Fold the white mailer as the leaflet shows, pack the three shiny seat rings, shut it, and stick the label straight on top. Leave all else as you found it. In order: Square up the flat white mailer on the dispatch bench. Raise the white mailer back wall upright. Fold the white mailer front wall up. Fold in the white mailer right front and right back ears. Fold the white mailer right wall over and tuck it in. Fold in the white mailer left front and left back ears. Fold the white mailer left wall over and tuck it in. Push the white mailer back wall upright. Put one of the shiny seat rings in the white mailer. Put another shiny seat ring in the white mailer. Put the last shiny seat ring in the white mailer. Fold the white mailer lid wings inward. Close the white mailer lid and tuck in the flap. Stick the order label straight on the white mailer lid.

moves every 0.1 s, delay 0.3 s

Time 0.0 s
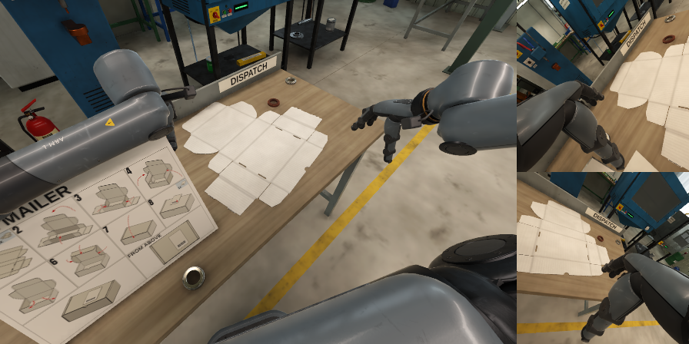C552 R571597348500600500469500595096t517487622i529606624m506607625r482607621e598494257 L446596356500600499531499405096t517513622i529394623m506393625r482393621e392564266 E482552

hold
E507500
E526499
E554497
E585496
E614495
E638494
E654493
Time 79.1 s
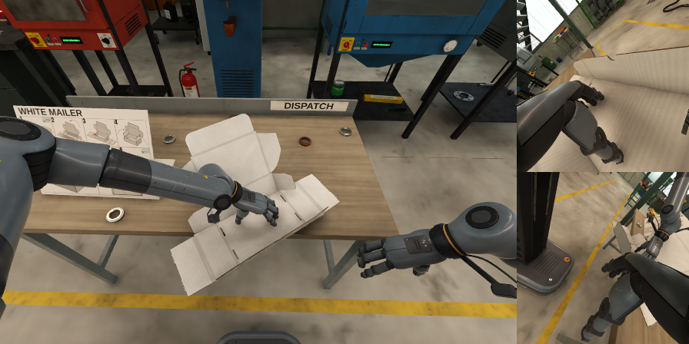C550 R579638288509600500401509508096t517487622i529606623m506607624r482607621e626529234 L498662333501600501400501498096t518507623i529394623m506393624r482394621e414556303 E500550

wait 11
Lm500496501
hold
hold
hold
hold
hold
hold
hold
hold
hold
hold
Lm500495500
hold
hold
hold
hold
hold
hold
hold
hold
hold
Lm500496500
hold
hold
hold
hold
hold
Lm500496501
hold
hold
hold
hold
hold
hold
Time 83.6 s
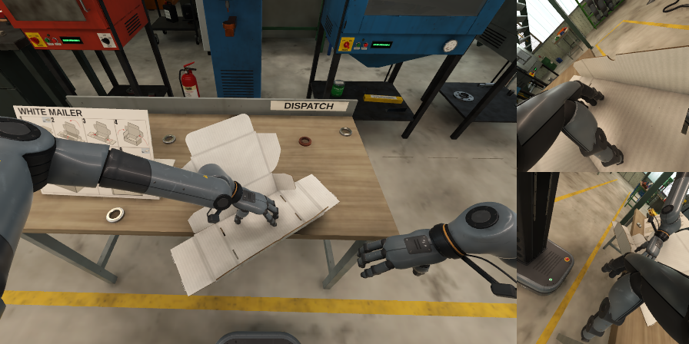C550 R579638288509600500401509508096t517487622i529606623m506607624r482607621e626529234 L498662333501600501400501498096t518508622i529394623m506393625r482394621e414556303 E500550

hold
hold
hold
hold
Lm500496500
hold
hold
hold
hold
hold
hold
hold
Lm500497501
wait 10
Lt501500500
hold
hold
hold
hold
hold
hold
hold
hold
Lm500496500
hold
hold
hold
hold
Lt500500501
Lt500500501
Lt499500500m500497501
Lt500500499
hold
hold
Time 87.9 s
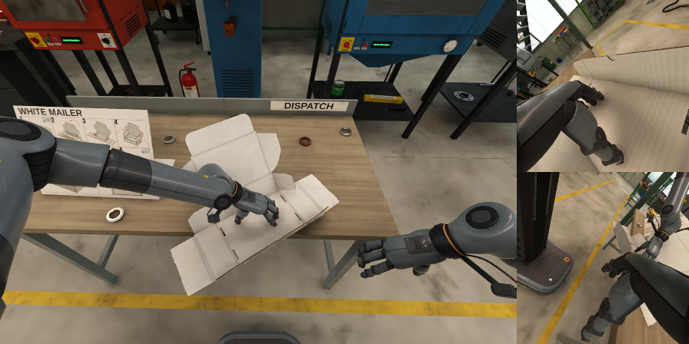C550 R579638288509600500401509508096t517487622i529606623m506607624r482607621e626529234 L498662333501600501400501498096t518508623i529394623m506393624r482394621e414556303 E500550

hold
hold
hold
R501498524501505499500
R502494547502509498500
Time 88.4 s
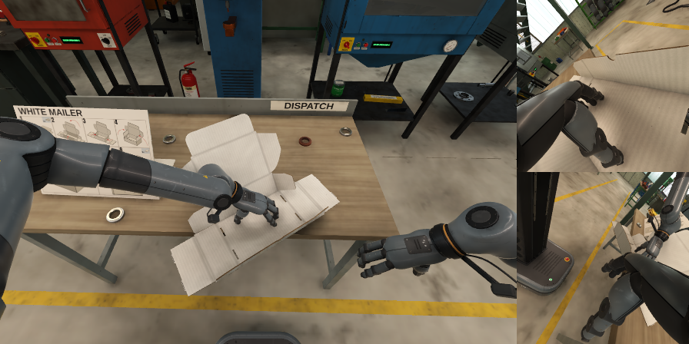C550 R579638288509600500401509508096t517487622i529606623m506607624r482607621e626529234 L498662333501600501400501498096t517508622i529394623m506392624r482394621e414556303 E500550

R501493557502510499500 L499510496
R500493557502511499500
R499494556502511498500 Lm500499500
R496495554503510498500
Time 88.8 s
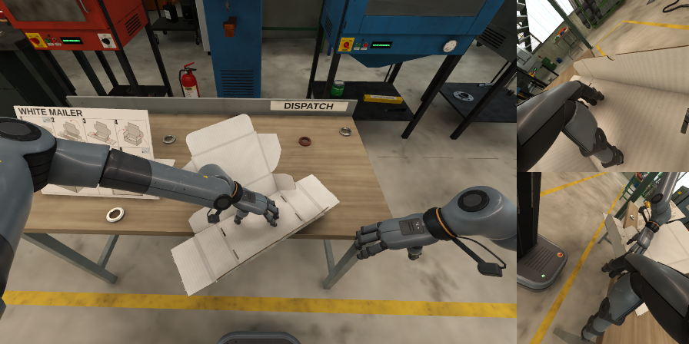C550 R579636301511599500402510516096t517487622i529606623m506607624r482607621e627530239 L498662333501600501400501498096t518508622i529394623m506392624r482394621e414556303 E500550

R490499553503510498500 Lm500500501
R483503551503511498500
R477506550503511498500
R474508549503510498500
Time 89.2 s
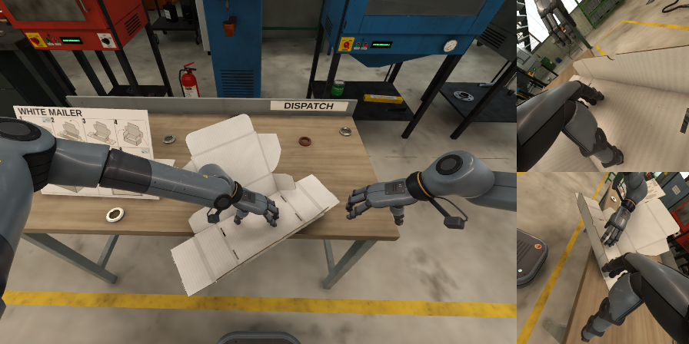C550 R578634324513599502406512532096t517487622i529606623m506607624r482607621e625532254 L498662333501600501400501498096t518508622i529394623m506391624r482394621e414556303 E500550

R473509548503510498500 Lm500501501
R473510548503511498500
R472510548503511498500 Lm500501502
R472510547503510498500 Lm500502502
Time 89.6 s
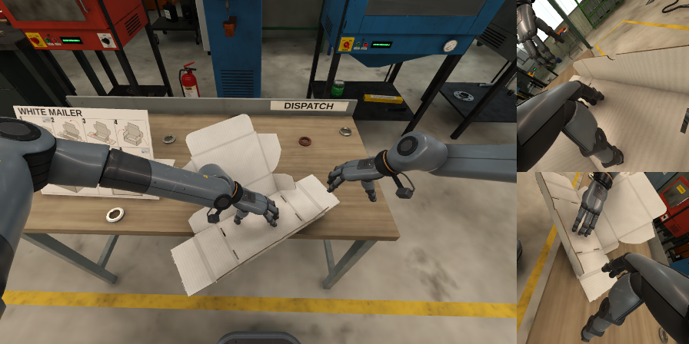C550 R568636346517599502413514547096t517487622i529606623m506607624r482607621e619535272 L498662333501600501400501498096t518508622i529394623m506391624r482394621e414556303 E500550

R475512544503510498500 L499510496
R479518539502509499500
R485530528502506499500
R493541516501503499500 Lm500502502
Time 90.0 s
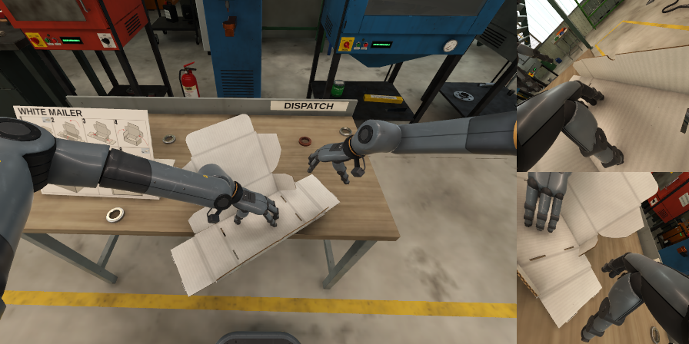C550 R555641368521598503423514562096t517487622i529606623m506607624r482607621e602538294 L498662333501600501400501498096t518508622i529394623m506392624r482394621e414556303 E500550

R499539506
R503530500 Lm500503502
R505517495501500500500 L499509496
R507508491 L499508496
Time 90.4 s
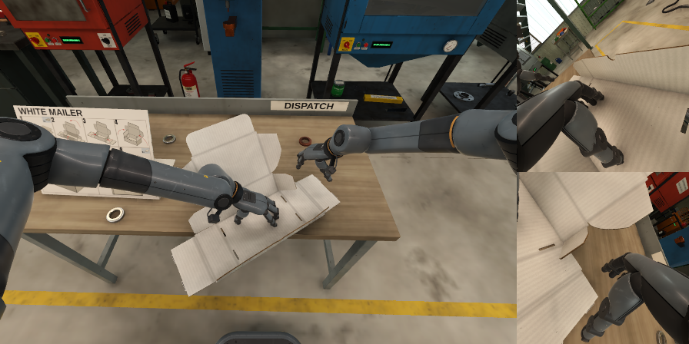C550 R551653376522598503427515567096t517487622i529606623m506607624r482607621e594546301 L499662333501600501400501498096t518508622i529394623m506392624r482394621e414556303 E500550

R512503488 Lt499500501
R517502486500499500500 L500508497t499504500
R522501482500497500500 L500508499
R524501480500496500500 L500508500
